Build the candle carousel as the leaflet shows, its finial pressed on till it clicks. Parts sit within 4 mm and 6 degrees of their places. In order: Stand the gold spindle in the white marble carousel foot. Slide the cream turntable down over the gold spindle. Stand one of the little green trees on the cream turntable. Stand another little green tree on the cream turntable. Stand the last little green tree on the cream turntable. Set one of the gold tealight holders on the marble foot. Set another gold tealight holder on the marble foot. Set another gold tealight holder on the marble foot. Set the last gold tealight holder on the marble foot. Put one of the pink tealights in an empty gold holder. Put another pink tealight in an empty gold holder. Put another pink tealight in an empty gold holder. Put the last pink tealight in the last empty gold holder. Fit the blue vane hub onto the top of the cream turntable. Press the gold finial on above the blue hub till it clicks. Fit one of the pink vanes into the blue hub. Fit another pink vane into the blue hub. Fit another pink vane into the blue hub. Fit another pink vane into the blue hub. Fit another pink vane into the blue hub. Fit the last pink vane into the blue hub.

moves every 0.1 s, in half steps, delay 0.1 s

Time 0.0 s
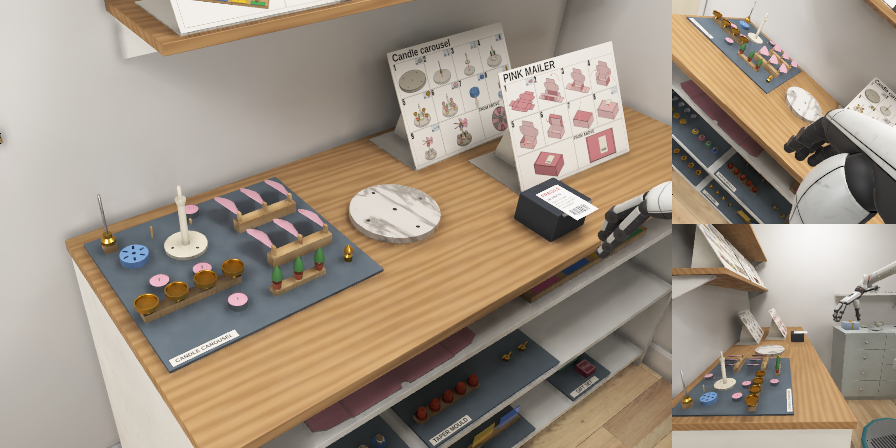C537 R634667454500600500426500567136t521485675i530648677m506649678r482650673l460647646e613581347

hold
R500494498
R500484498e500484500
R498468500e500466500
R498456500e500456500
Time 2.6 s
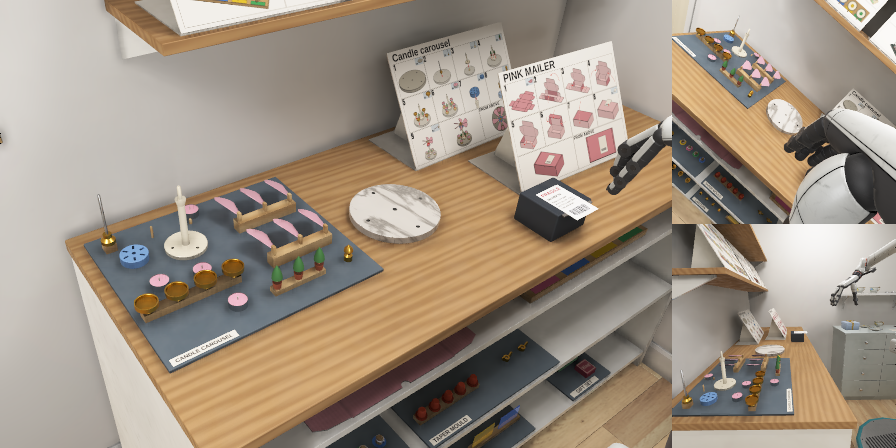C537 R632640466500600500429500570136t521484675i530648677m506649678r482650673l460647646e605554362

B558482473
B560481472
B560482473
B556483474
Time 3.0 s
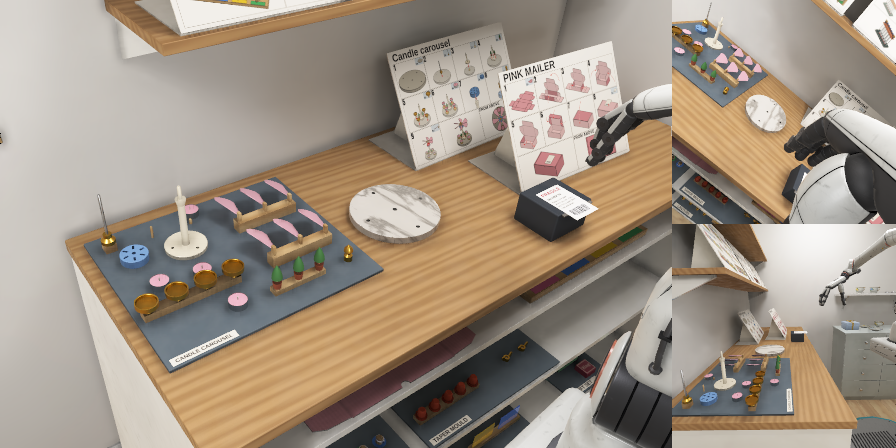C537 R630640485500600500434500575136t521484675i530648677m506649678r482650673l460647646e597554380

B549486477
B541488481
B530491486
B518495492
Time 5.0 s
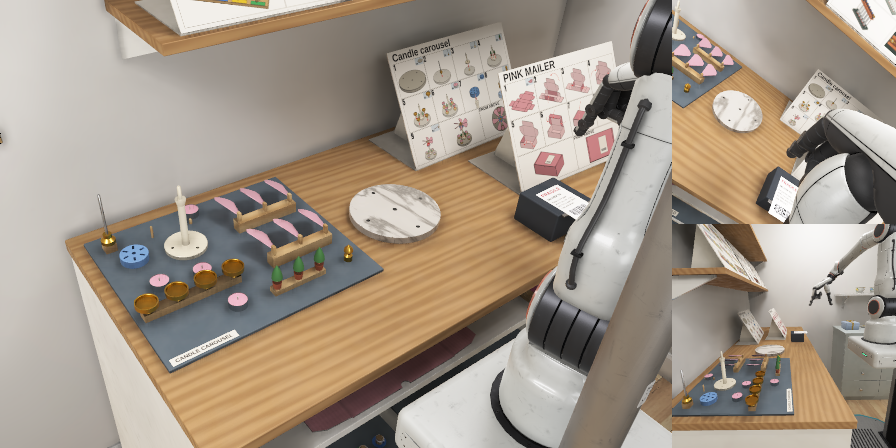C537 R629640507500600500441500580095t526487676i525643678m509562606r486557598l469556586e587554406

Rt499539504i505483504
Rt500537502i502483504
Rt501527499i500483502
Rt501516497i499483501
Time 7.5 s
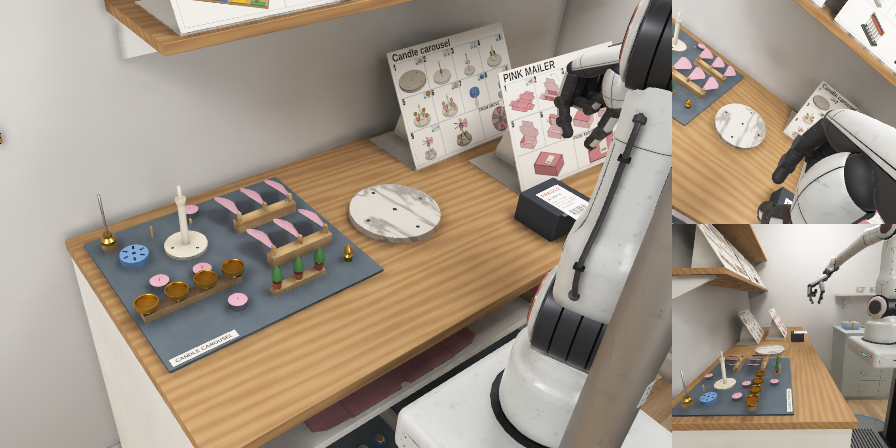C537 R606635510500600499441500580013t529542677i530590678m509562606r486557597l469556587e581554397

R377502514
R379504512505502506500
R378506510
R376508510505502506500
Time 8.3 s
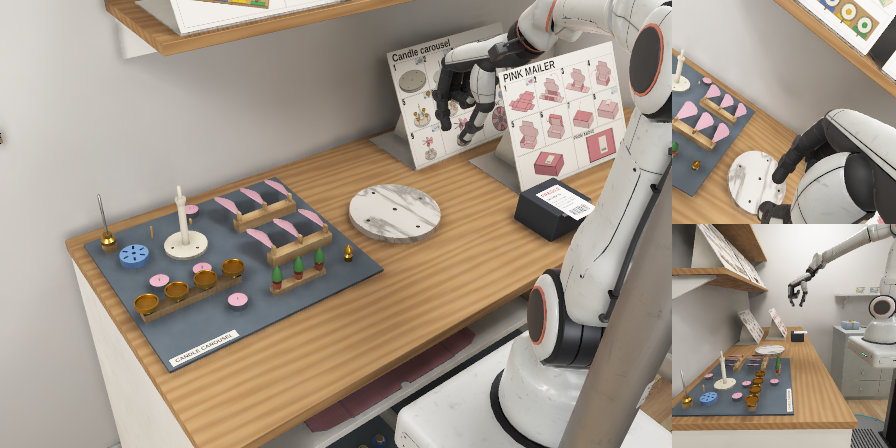C537 R556638516496600501442497581013t529542677i530590678m509562606r486557597l469556587e582554390

R376512506505502508500
R378512506505500508500
R378512506505500508500
R378514502503502508500
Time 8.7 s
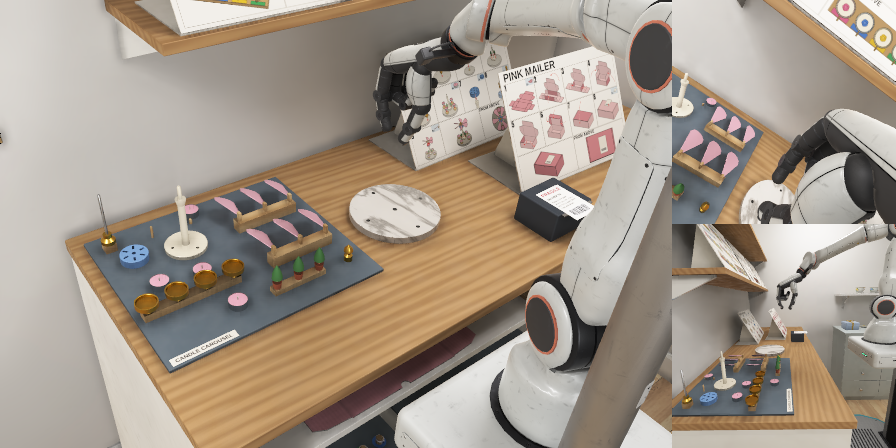C537 R526641518493600503443494582013t529542677i530590678m509562606r486557597l469556587e583553398

R376514502503502508500
R380514502505500508500
R380516502505500510500
R377518500505502510500
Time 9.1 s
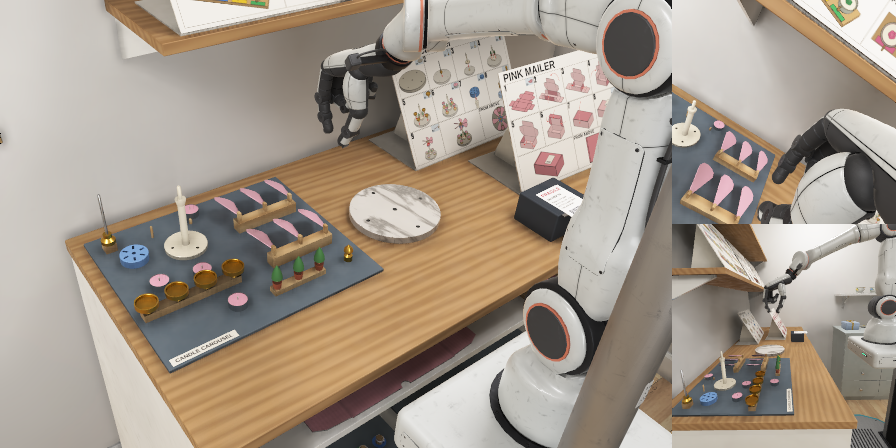C537 R499645519490599504444490582013t529542677i530590678m509562606r486557597l469556587e577554408

R379518500505502508500
R377518498505502508500
R377518498505502510500
R379520496505500510500
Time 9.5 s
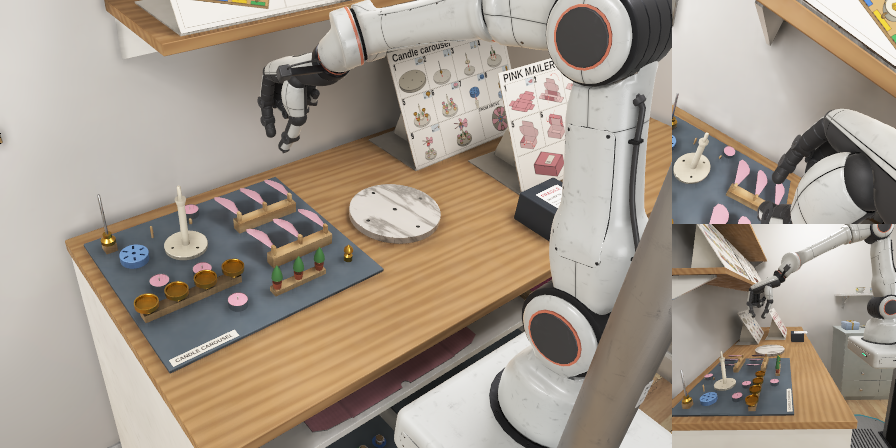C537 R472649520486599507445487583013t529542677i530590678m509562606r486557597l469556587e566557418

R381522495505500510500
R381524497505502510500
R381524495
R381526495505502508500
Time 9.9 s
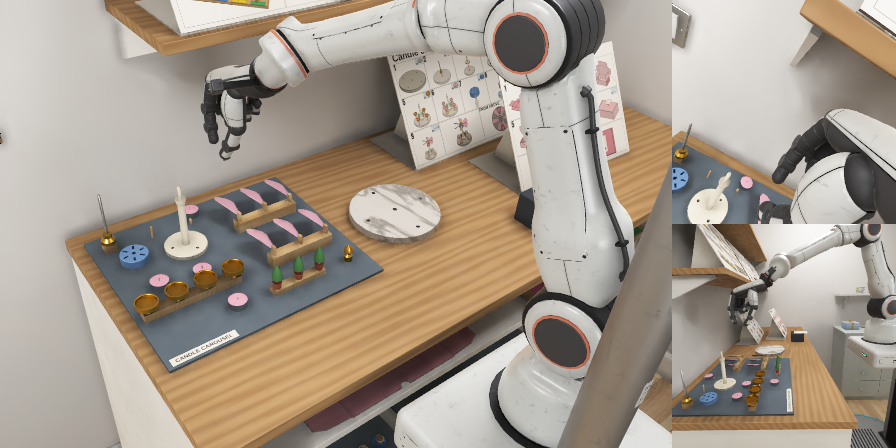C537 R448653519482598509447483583013t529542677i530590678m509562606r486557597l469556587e555561424

R381528495505502510500
R385534497505502510500
R385536497505502510500
R389542499505502510500
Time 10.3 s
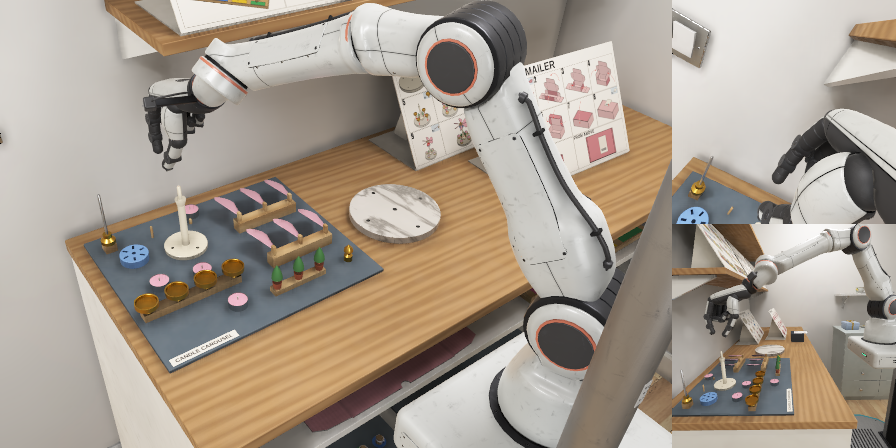C537 R419661518478597511448479583013t529542677i530590678m509562606r486557597l469556587e534575431

R396546500505502510500
R410552505
R428552507505500506500
R453550511
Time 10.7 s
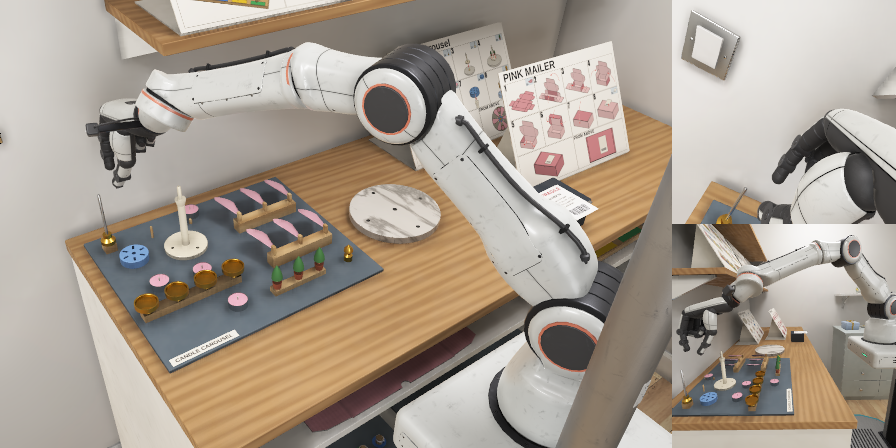C537 R399670518475596512450476583013t529542677i530590678m509562606r486557597l469556587e522587435

R473542513
R489522511
hold
hold
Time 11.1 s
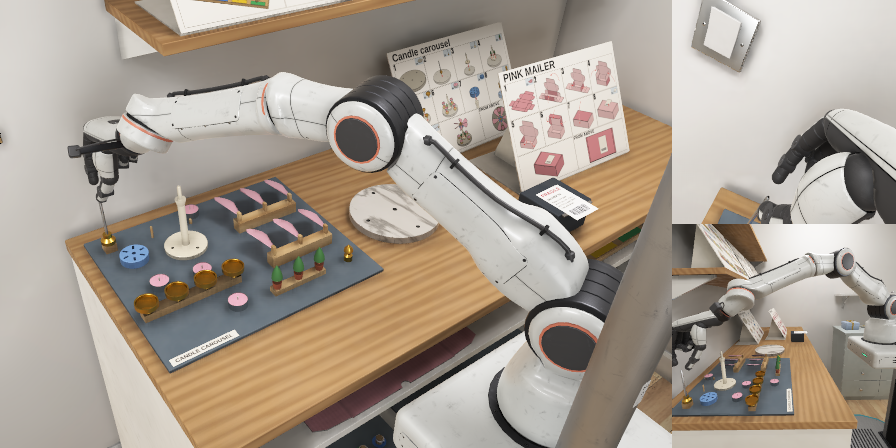C537 R391679520474596513450475583013t529542677i530590678m509562606r486557597l469556587e515597437

hold
hold
R504500500
R502508502
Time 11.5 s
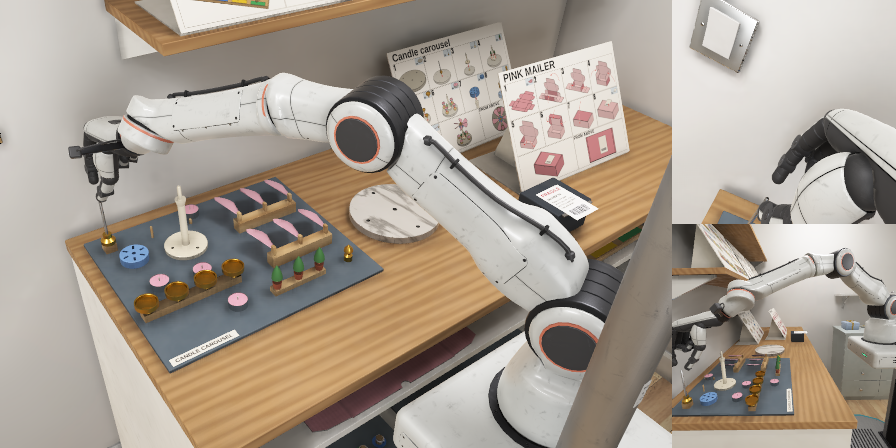C537 R391679520473595514450474583013t529542677i530590678m509562606r486557597l469556587e515597437

R498524504498500498500
R496546504494500497500
R498560504487500493500
R500568504485498491500
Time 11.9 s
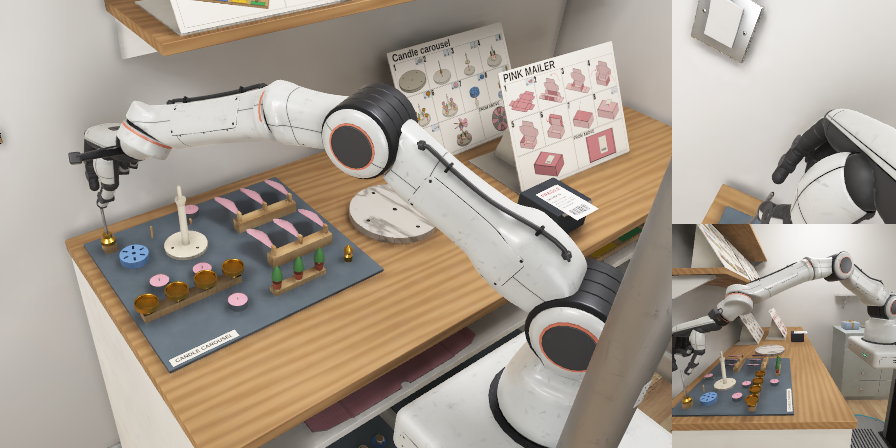C537 R390687521475596510450478584013t529542677i530590678m509562606r486557597l469556587e512604440

R500570504485496491500
R500566504487496491500
R500556504487498493500
R502544504489500495500
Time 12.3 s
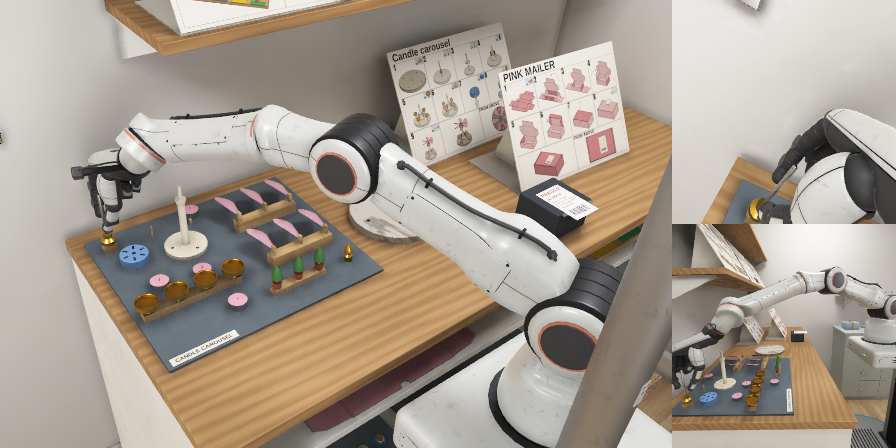C537 R390702521483598499447491584013t529542677i530590678m509562606r486557597l469556587e509619444

R502532502494500497500
R502516500
hold
hold
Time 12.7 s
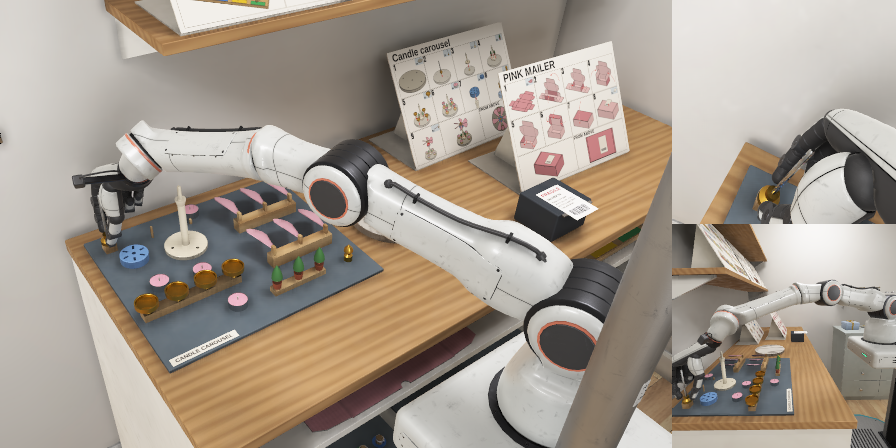C537 R390709521485599494446497584013t529542677i530590678m509562606r486557597l469556587e508625445

hold
hold
R504498500
R508496499
hold
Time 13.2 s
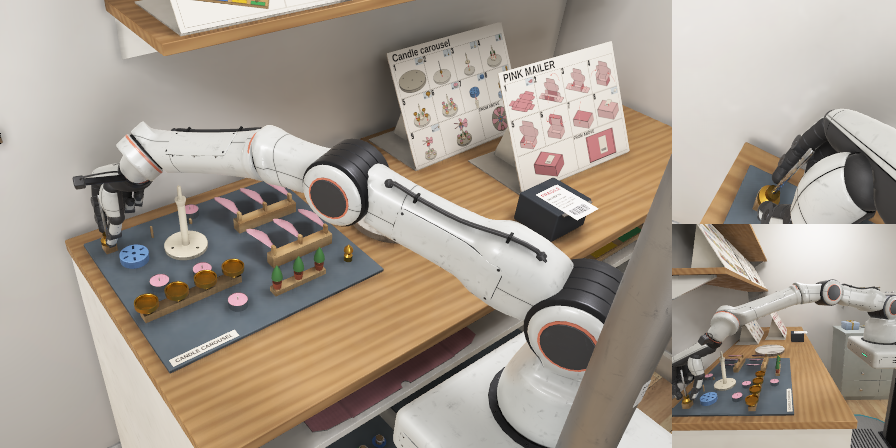C537 R390709521485599495446496584013t529542677i530590678m509562606r486557597l469556587e508625445

hold
hold
Rt500504500i500497500
Rt499507499i501494498
Rt499507499i501494498
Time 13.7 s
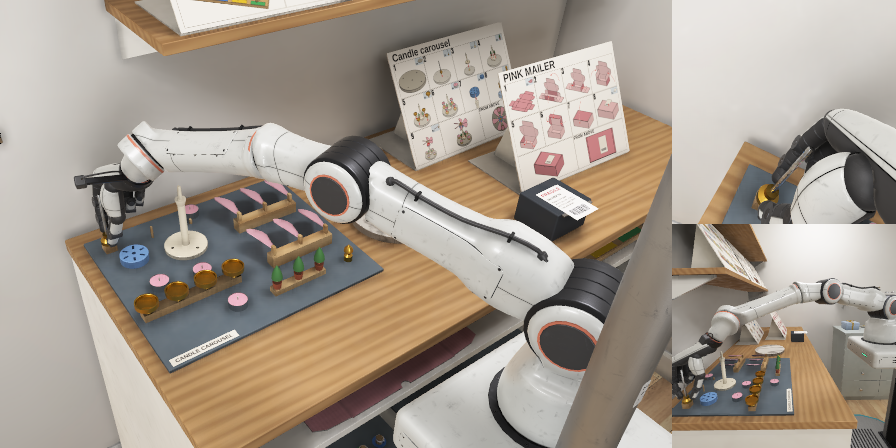C537 R390709521485599495446496584008t529545677i530587678m509562606r486557597l469556587e508624445

Rt500507499i501494498
Rt500506499i500494498
Rt502506500
Rt502506499i499494498
Rt502507499
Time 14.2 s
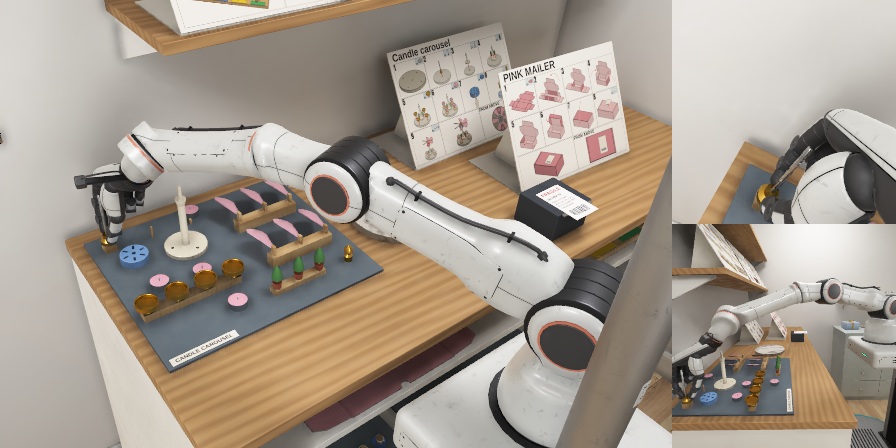C537 R390709521485599495446496584003t529549677i531584676m509562606r486557597l469556587e508624445

Rt502510498
hold
hold
hold
R502494500
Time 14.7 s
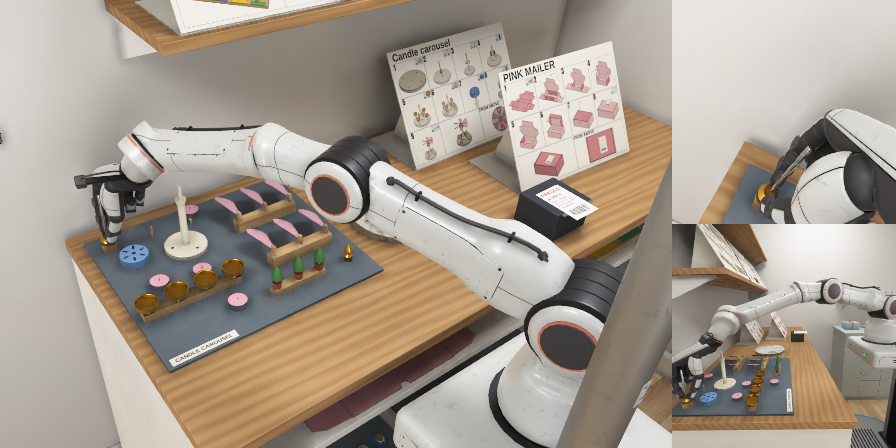C537 R391708521485599495446496584002t529550677i531584676m509562606r486557597l469556587e508624445

R502488500
R502482500500500500500
R502476500
R502474500
